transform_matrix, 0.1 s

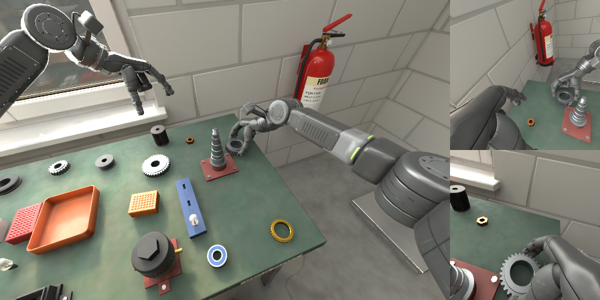R 676 72 24, -25 38 -89, 89 46 -6, 72, tips 14 4 125, 24 91 125, 6 92 125, -10 40 63, -21 39 57. L 600 287 233, -11 -36 -93, -96 30 0, 96, tips 15 9 124, 24 -103 125, 6 -102 126, -10 -41 66, -21 -39 60. Base. Head 10 32. Camera 198 18 478, 69 15 -71, 17 -98 -4
right matrix: -0.390 0.886 -0.253 0.676 0.803 0.461 0.378 0.072 0.451 -0.056 -0.891 0.024; gripper: 0.072; thumb: 0.014 0.004 0.125; index: 0.024 0.091 0.125; middle: 0.006 0.092 0.125; ring: -0.010 0.040 0.063; little: -0.021 0.039 0.057
left matrix: -0.273 -0.955 -0.113 0.600 -0.886 0.295 -0.357 0.287 0.375 0.003 -0.927 0.233; gripper: 0.096; thumb: 0.015 0.009 0.124; index: 0.024 -0.103 0.125; middle: 0.006 -0.102 0.126; ring: -0.010 -0.041 0.066; little: -0.021 -0.039 0.060
base: 0.000 0.000 0.000
head: 0.175 0.558

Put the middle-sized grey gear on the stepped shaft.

right matrix: -0.390 0.885 -0.253 0.676 0.803 0.461 0.377 0.073 0.451 -0.056 -0.891 0.025; gripper: 0.057; thumb: 0.017 0.044 0.118; index: 0.022 0.069 0.124; middle: 0.006 0.071 0.122; ring: -0.010 0.040 0.061; little: -0.020 0.040 0.055
left matrix: -0.273 -0.955 -0.113 0.600 -0.886 0.295 -0.357 0.287 0.374 0.003 -0.927 0.233; thumb: 0.015 0.008 0.124; middle: 0.006 -0.103 0.126
